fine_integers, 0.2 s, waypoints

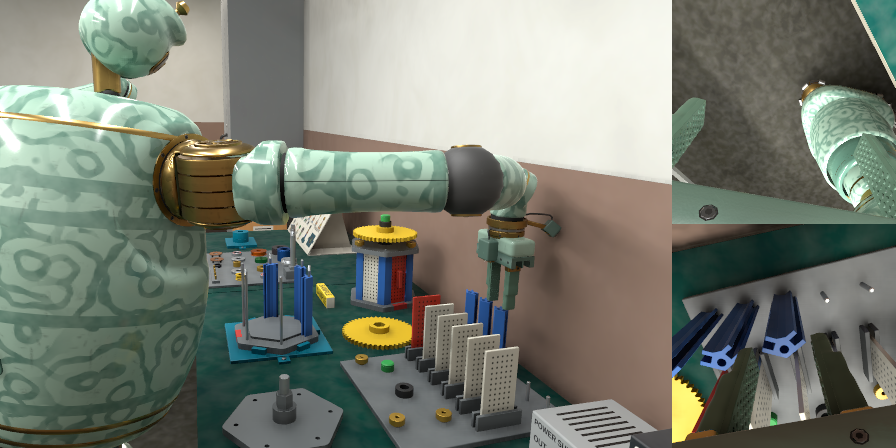R 549 -477 160, 0 0 -100, -64 -77 0, 40. L 382 399 323, 0 1 -100, 0 -100 -1, 110. Base. Camera -400 -737 487, 82 54 -20, 55 -83 1
54852,-47706,16037,-29553,10602,-33,3978,38160,39881,32259,-31330,-7,64,11000,0,0,0

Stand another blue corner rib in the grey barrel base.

54929,-47744,14528,-29564,10547,80,3978,38185,39831,32274,-31408,-9,14,11000,2,-2,0
